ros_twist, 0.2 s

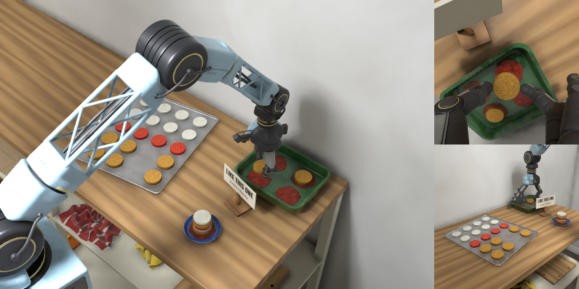R 841 16 947, 1 1 -100, 44 90 2, 51, tips 0 -38 176, 30 113 166, 0 36 178, -30 113 166. Base. Camera -40 -786 2195, 46 54 -70, 76 -64 1

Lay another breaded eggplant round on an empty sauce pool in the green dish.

twist: {linear: {x: 0.047, y: -0.220, z: -0.012}, angular: {x: 0.01, y: 0.01, z: -0.04}}
gripper: {position: 0.036}
thumb: {thumb_x: 0.000, thumb_y: 0.000, thumb_z: 0.000}
index: {index_x: 0.000, index_y: 0.000, index_z: 0.000}
middle: {middle_x: 0.000, middle_y: 0.000, middle_z: 0.000}
ring: {ring_x: 0.000, ring_y: 0.000, ring_z: 0.000}
cmd_vel: {linear: {x: 0.000, y: 0.000}, angular: {z: 0.00}}
